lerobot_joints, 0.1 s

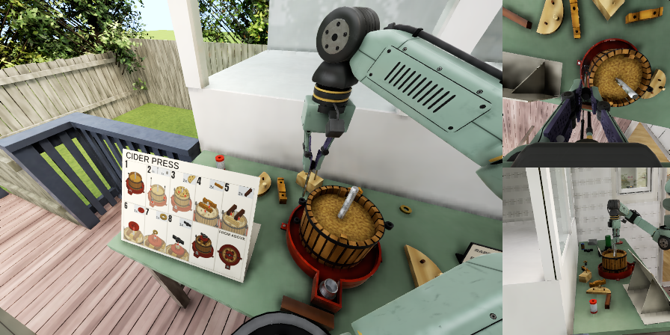R joints 57 113 -59 107 123 -110 47, 610 26 1078, 0 0 -100, 26 -96 0, 14. Torso joints 610. Base. Head 22 40. Camera 235 32 1349, 71 29 -64, 38 -93 0
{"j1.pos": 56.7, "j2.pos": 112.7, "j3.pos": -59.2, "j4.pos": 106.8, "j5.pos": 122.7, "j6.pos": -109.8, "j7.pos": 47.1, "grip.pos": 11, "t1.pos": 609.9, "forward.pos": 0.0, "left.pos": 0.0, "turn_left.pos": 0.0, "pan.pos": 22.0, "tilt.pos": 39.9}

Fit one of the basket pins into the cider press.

{"j1.pos": 57.1, "j2.pos": 112.1, "j3.pos": -59.5, "j4.pos": 107.8, "j5.pos": 122.3, "j6.pos": -109.4, "j7.pos": 47.2, "grip.pos": 6, "t1.pos": 609.9, "forward.pos": 0.0, "left.pos": -0.1, "turn_left.pos": 0.0, "pan.pos": 21.9, "tilt.pos": 39.9}
